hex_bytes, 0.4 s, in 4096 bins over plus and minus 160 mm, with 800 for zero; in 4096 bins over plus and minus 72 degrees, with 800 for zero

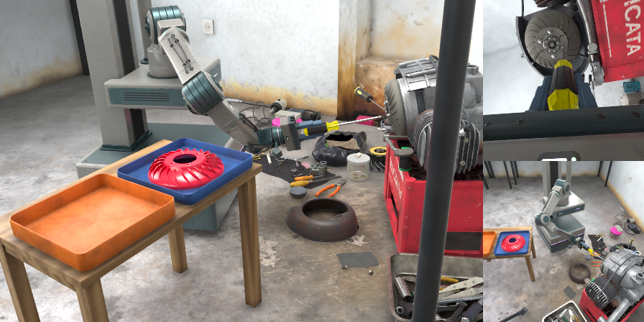R 221 617 1573, 97 -19 -12, 21 96 21, 31. Base. Camera 952, -2 42 91, 100 6 0

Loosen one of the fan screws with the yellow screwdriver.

81A7F380C7FC805A89CF0800800800
